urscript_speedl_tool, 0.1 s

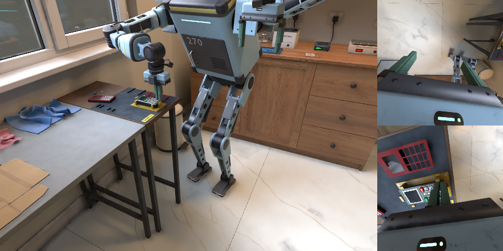R -149 479 1047, 1 100 0, 89 -1 -47, 4. L 214 194 790, 0 100 0, -76 0 65, 110. Base. Camera 1288, -1 52 85, 100 3 0

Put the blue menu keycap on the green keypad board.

speedl(in_tool([-0.009, 0.003, 0.001, 0.00, 0.00, 0.00]), a=5) # right
rq_move(239) # right
speedl(in_tool([0.000, 0.000, 0.000, 0.00, 0.00, 0.00]), a=5) # left
rq_move(0) # left
set_base([0.000, 0.000, 0.00])
